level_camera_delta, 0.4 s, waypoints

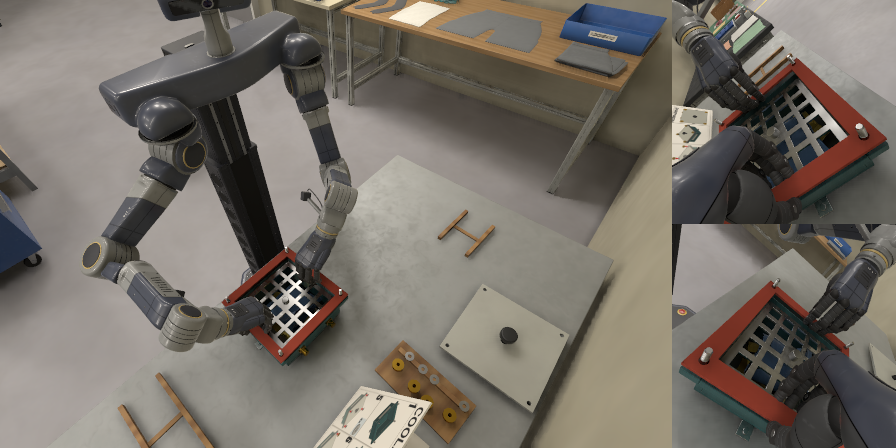R -251 811 367, 0 100 0, 68 0 74, 19, tips 15 29 124, 21 63 125, 4 64 125, -13 64 122, -27 60 109. L -109 809 521, 0 100 0, 68 0 73, 19, tips 15 -29 125, 21 -63 125, 4 -63 126, -13 -63 122, -28 -60 109. Base. Camera 916, -4 76 65, 100 5 0

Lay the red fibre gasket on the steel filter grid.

R500508500500500500485t501507499i500496499m500498500r500498500l500501500 L500508501500500500485t501493498i500503499m500502499r500502499l500500500 B500500500
